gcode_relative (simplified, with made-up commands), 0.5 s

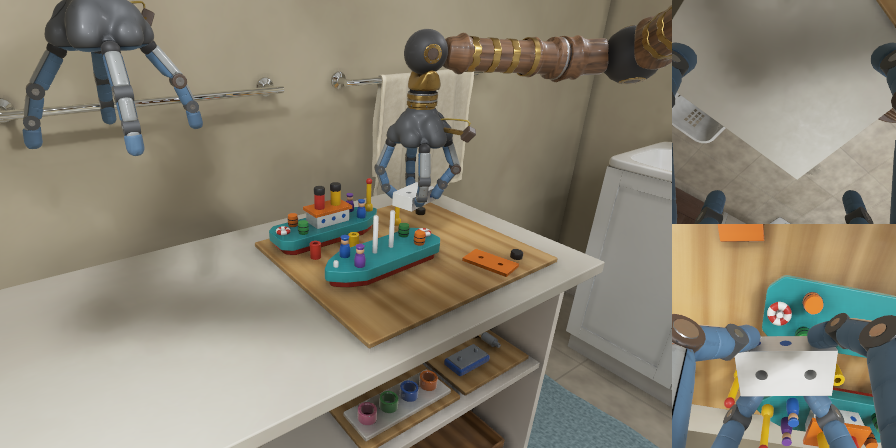R 601 -137 149, 1 -1 -100, 51 86 0, 68, tips 0 -44 178, 44 -1 178, -2 45 178, -45 2 178. L 639 414 347, 0 0 -100, 0 -100 0, 195, tips 0 110 179, 110 0 179, 0 -110 179, -110 0 179. Camera -106 504 501, 77 -48 -42, -53 -85 0

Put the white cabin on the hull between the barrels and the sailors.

T1 G91 G1 X-27.5 Y86.7 Z39.7 A0.3 B-0.2 C-8.4 S53.4
T1 M100 (middle) 1.4 0.5 0.0
T1 M100 (ring) -0.1 -2.6 -0.4
T2 G91 G1 X0.0 Y0.4 Z-0.2
